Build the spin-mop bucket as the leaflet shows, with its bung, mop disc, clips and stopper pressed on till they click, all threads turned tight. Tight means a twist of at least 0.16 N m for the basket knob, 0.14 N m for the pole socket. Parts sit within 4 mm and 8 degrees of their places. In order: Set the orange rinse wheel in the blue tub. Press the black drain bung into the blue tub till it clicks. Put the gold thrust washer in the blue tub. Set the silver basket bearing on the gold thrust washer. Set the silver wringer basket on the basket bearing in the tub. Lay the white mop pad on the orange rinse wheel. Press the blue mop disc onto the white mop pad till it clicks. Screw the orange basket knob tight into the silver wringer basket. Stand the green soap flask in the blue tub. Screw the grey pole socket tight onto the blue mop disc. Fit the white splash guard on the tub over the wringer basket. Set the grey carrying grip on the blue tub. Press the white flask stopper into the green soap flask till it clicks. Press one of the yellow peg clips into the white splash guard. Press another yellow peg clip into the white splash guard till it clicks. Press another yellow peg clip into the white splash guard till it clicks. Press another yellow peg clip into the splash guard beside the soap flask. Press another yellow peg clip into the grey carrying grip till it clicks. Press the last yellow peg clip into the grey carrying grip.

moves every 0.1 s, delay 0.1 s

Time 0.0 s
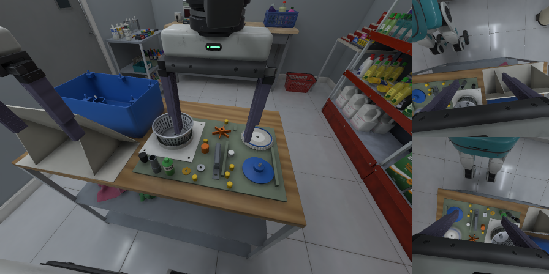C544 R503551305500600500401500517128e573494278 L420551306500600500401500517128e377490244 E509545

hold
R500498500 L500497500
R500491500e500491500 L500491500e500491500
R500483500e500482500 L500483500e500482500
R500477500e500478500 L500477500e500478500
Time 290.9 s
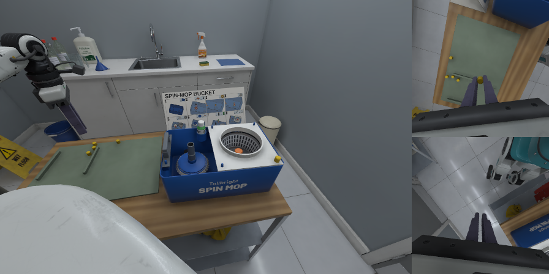C540 R599566249499600501414498551008e622521180 L387581358500600501557500418017e375536287 E534540

L500493501
hold
hold
L500501500
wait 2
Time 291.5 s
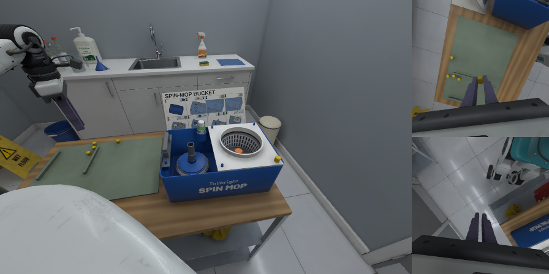C540 R599566249499600501414498551008e622521180 L387580359500600500557500418017e376536288 E534540

B500500498
B500500491
B501500480
B502500470
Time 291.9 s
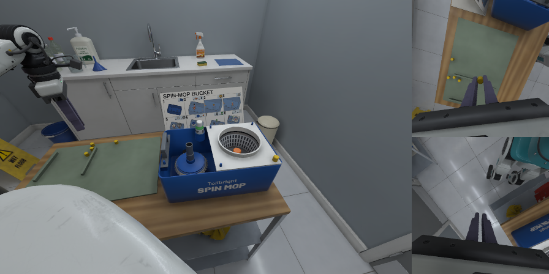C540 R599566249499600501414498551008e623521180 L387580359500600500557500418017e376536288 E534540

L502500501 B502500460
R500500499 B503500452
B503500444
B503500437
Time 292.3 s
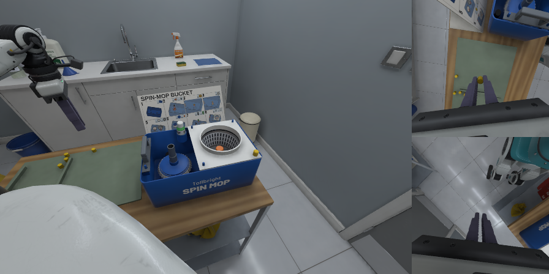C540 R599566248499600501414498551008e622521180 L387580359500600500557500418017e376536288 E534540

R501500500 L501499500 B504500432
B504499428
L501500501 B504499424
R500500499 B504500422
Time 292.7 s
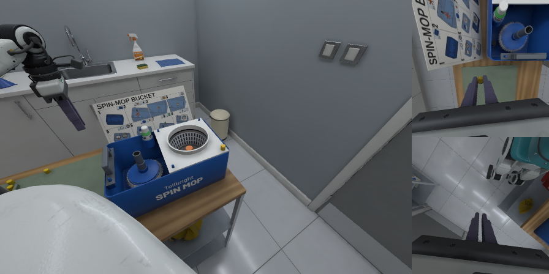C540 R599566248498600501414498551008e622521180 L388580359500600500557500418017e376536288 E534540

B504500422
B504500424
B504500426
B504500430
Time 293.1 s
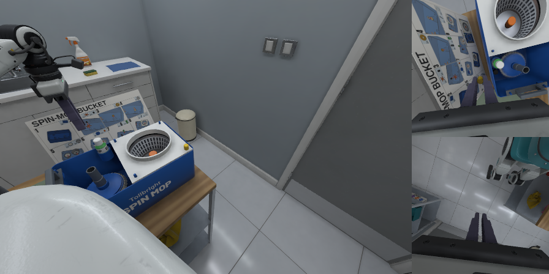C540 R599566248498600501414498551008e622521180 L388580359500600500557500418017e376536288 E534540

B503499435
B503499441
L499500499 B503500448
B502500457
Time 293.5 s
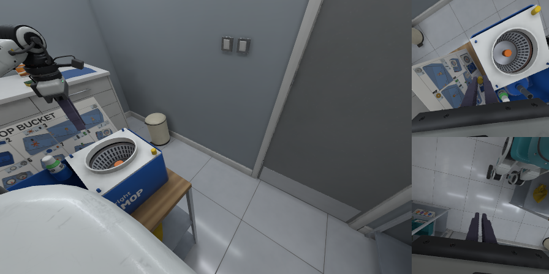C540 R599566248498600501414498551008e622521180 L387580359500600500557500418017e376536288 E534540

R499500501 B502500466
L499500499 B501500476
B501500486
R500500501 L498500499
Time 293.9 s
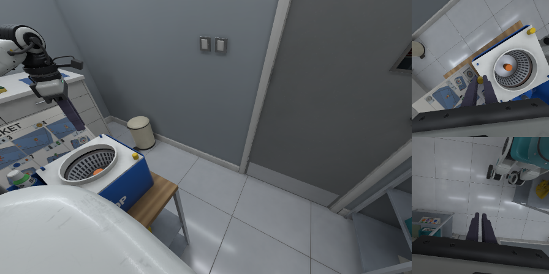C540 R599566248498600501414498551008e622521180 L387580359500600500557500418017e376536288 E534540

hold
hold
hold
hold
L500496500
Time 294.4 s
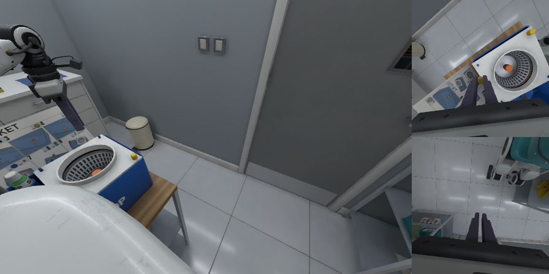C540 R599566249498600501414498551008e622521180 L387580359500600500557500418017e376536288 E534540

L502494501
L506497505e503494505
L510502509
L512508511500501500500
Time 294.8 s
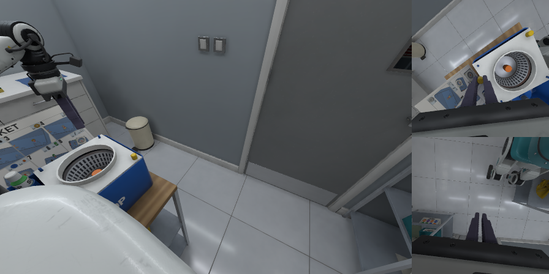C540 R599566249499600501414498551008e622521180 L389578360500600500557500418017e377534290 E534540

L511511510
L508509507
L504506504
L502503502
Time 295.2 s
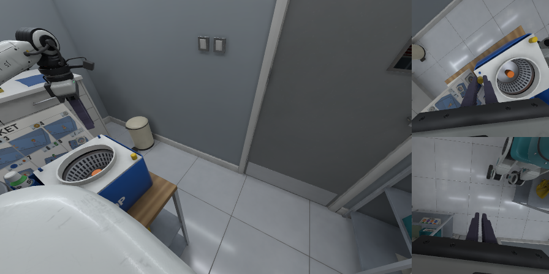C540 R599566249499600501414498551008e622521180 L393582364500600500556500417017e378534293 E534540

hold
hold
hold
hold
L500504500
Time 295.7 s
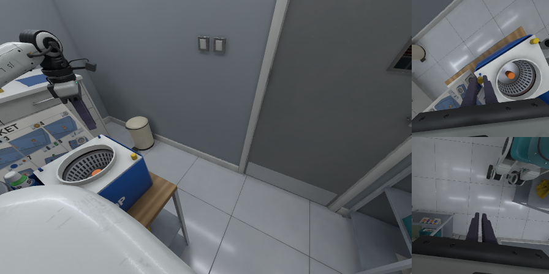C540 R599566249499600501414498551008e622521180 L393583364500600500556500417017e378534293 E534540

L500509500
L500515500
L501519500
L501518500
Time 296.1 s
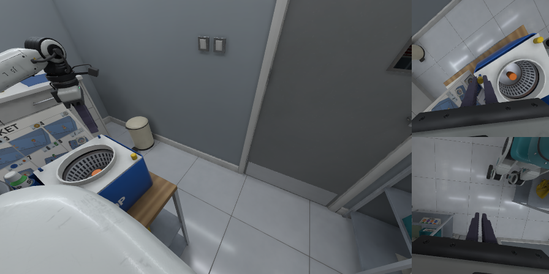C540 R599566249498600501414498551008e622521180 L393589364500600500556500417017e378534292 E534540

L500515500
L500513500
L500513500
L500512500
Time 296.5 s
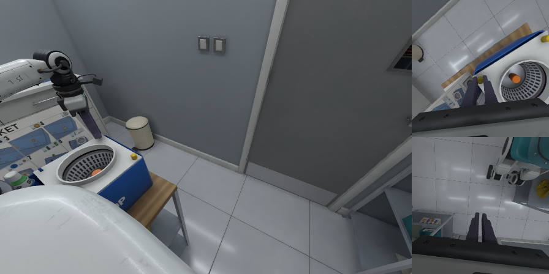C540 R599566249499600501414498551008e622521180 L393595364500600500556500417017e377534291 E534540

L500512500
L501515500
L501518500
hold
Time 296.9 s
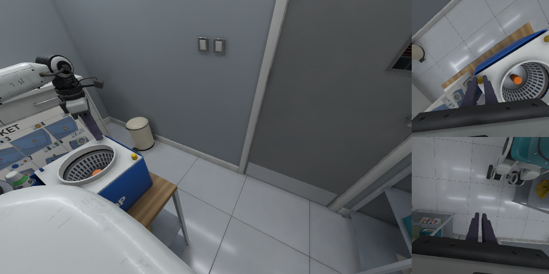C540 R599566249498600501414498551008e622521181 L393596365500600502556502417017e377534291 E534540

hold
L500511499
L500506499
L500501499
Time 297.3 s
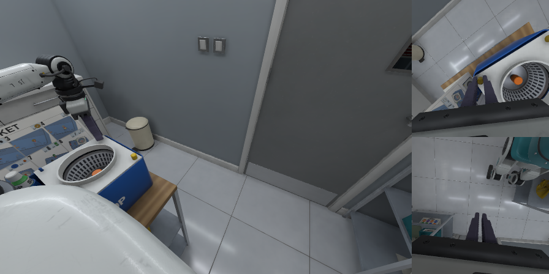C540 R599566249498600501414498551008e622521180 L393596364500600501556501417017e377534290 E534540

L500497499
L501496499
hold
hold
hold
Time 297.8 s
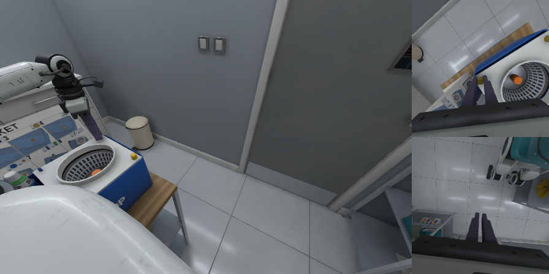C540 R599566249499600501414498551008e622521180 L394596364500600501556500417017e377534290 E534540

L500499499
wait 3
L500500500500500500500
hold
hold
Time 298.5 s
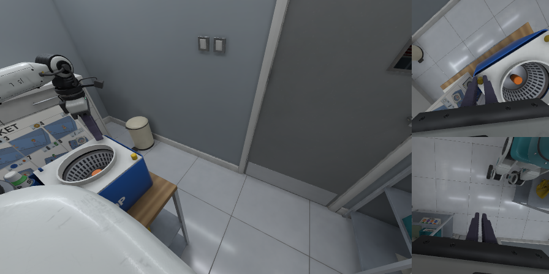C540 R599566249499600501414498551008e622521180 L393596364501600501556500417017e377534290 E534540

hold
L500500500500500500515
hold
hold
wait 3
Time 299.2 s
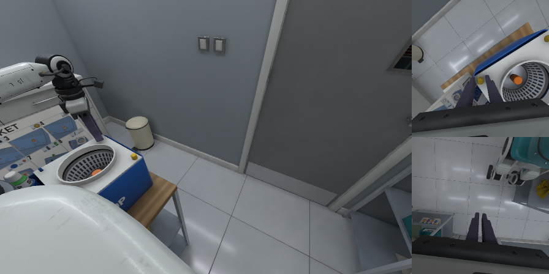C540 R599566249498600501414498551008e622521180 L393596364501600501556500417032e377534290 E534540

L500498500
L500493499
L500487499
L499481500
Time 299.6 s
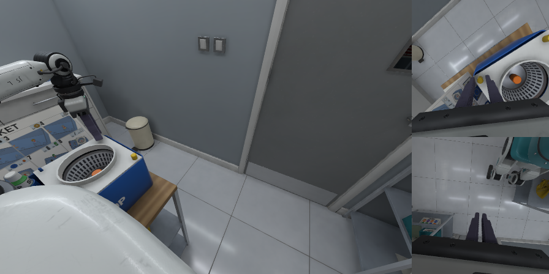C540 R599566249499600501414498551008e622521180 L393593364501600501556500417032e377533290 E534540

L500476500
L500473500
L500475500
L500482500
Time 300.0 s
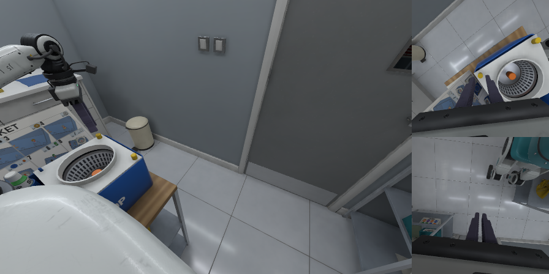C540 R599566249499600501414498551008e622521180 L393582364501600501556500417032e378533292 E534540

L500490500
L500495500
hold
hold
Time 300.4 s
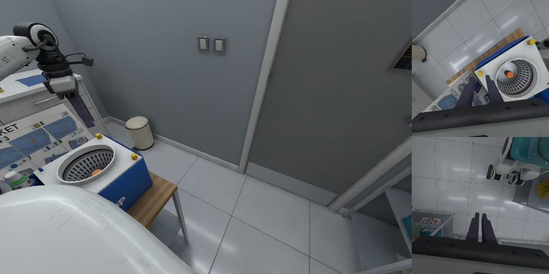C540 R599566249499600501414498551008e622521180 L393579364501600501556500417032e378533293 E534540

hold
B497500501
B489500504
B478500508
L498500498500500500500 B467500512
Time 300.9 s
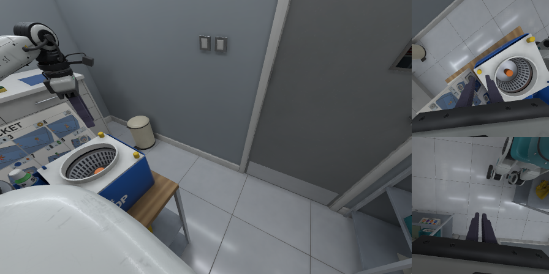C540 R599566249498600501414498551008e623521181 L393579364500600500556500417032e379533295 E534540

B457499515
B449499518
B443499520
B439499522
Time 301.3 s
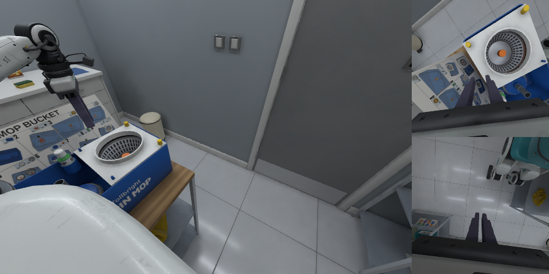C540 R599566249498600501414498551008e624521182 L393579364500600500556500417032e381533297 E534540

B437499523
R500500500 B436499523
B437498522
B440498521
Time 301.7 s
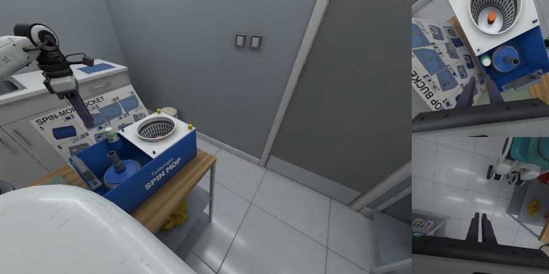C540 R599566249499600501414498551008e624521182 L393579364501600501556500417032e381533297 E534540

B445499520
B451499518
B460500515
L501500501 B470500511
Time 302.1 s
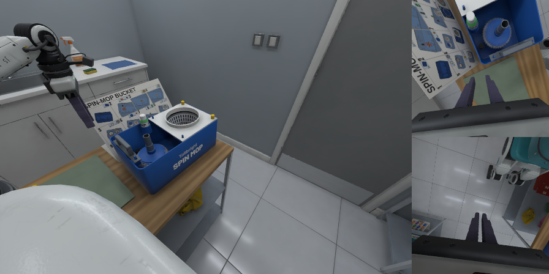C540 R599566249499600501414498551008e623521181 L393579364501600501556500417032e379533293 E534540

B480500507
B490500503
hold
hold
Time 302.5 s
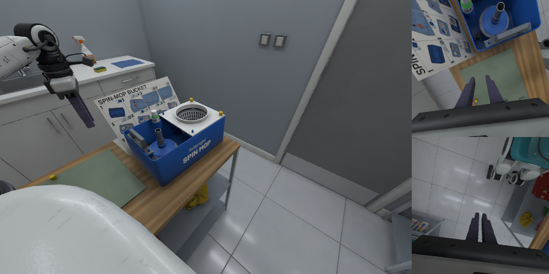C540 R599566249499600501414498551008e622521180 L393579364501600501556500417032e378533293 E534540

hold
hold
hold
hold
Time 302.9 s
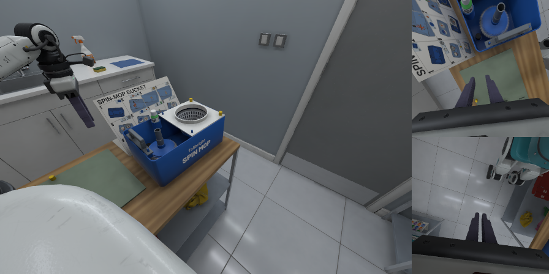C540 R599566249499600501414498551008e622521180 L393579364501600501556500417032e378533293 E534540

L496504499
L490508496
L481515493
L473522491500499500500
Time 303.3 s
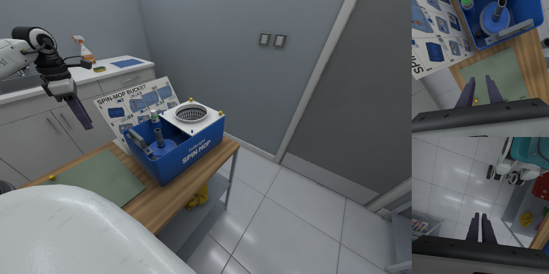C540 R599566249498600501414498551008e622521180 L389583362500600500556500417032e377533290 E534540

L466528489
L462532487500499500500
L460533486
L459533486500499500500e495503485
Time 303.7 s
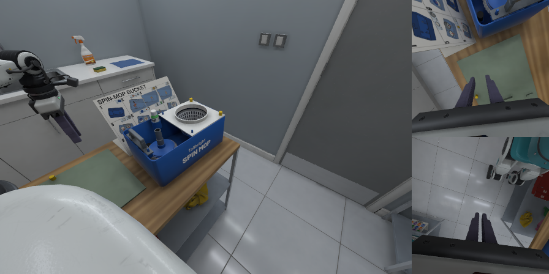C540 R599566249498600501414498551008e622521180 L372597357501600500557500418032e374531282 E534540

L460533486
L460534487500499500500
L459534486500498501500
L460532486
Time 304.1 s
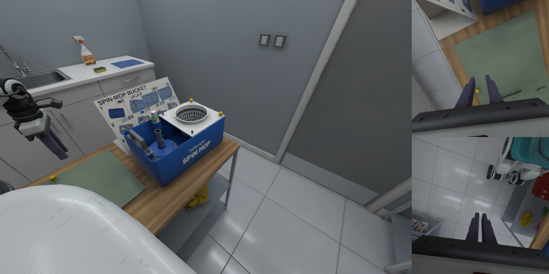C540 R599567249498600501414498551008e622521180 L354613351501600500559499419032e373534279 E534540

L462531487501499500500
L465530489
L472526491500499501500
L479521493e504510509
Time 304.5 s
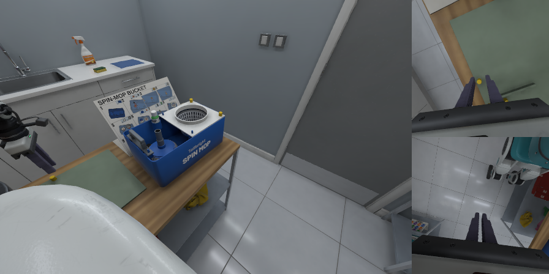C540 R599566249498600501414498551008e622521180 L338627345501600500560500420032e374537282 E534540

L487515496e503510507
L494510498
L498505500
hold
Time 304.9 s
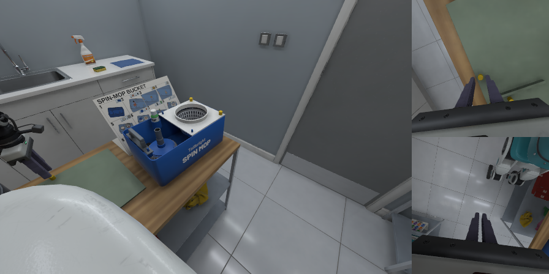C540 R599565249498600501414498551008e622521180 L335630344500600500560500420032e375539285 E534540

hold
hold
hold
L500503499
L500507499
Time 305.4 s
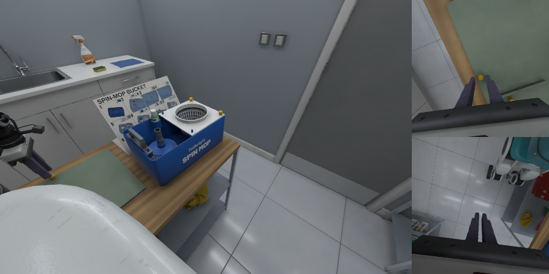C540 R599565249499600501414498551008e622521180 L335630344500600500560500420032e375539285 E534540

L501512500
L500515500
L500512500
L500508501
